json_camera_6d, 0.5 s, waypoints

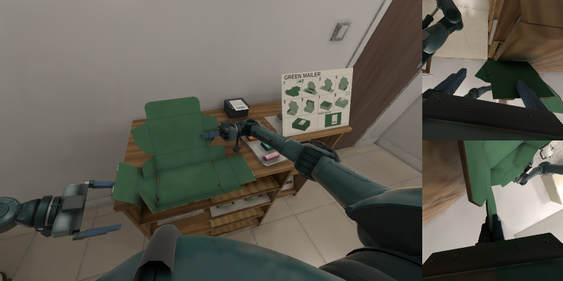R -28 -22 616, -97 16 -19, 23 30 -92, 3. L -272 186 430, 78 16 61, -29 -77 57, 110. Base. Head -15 42. Camera 499, 0 -74 -67
{"right": {"position": [-0.028, -0.022, 0.616], "rotation": [0.090, 0.939, 0.332, 0.234, 0.305, -0.923], "gripper": 0.003}, "left": {"position": [-0.272, 0.186, 0.430], "rotation": [-0.558, 0.618, 0.554, -0.290, -0.771, 0.568], "gripper": 0.110}, "base": [0.000, 0.000, 0.000], "head": [-0.261, 0.734]}

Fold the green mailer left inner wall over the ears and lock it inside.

{"right": {"position": [-0.022, -0.013, 0.592], "rotation": [0.027, 0.788, 0.615, 0.251, 0.590, -0.767], "gripper": 0.000}, "left": {"position": [-0.200, 0.168, 0.432], "rotation": [-0.537, 0.527, 0.659, -0.464, -0.837, 0.292], "gripper": 0.110}, "base": [0.000, 0.000, 0.000], "head": [-0.255, 0.733]}
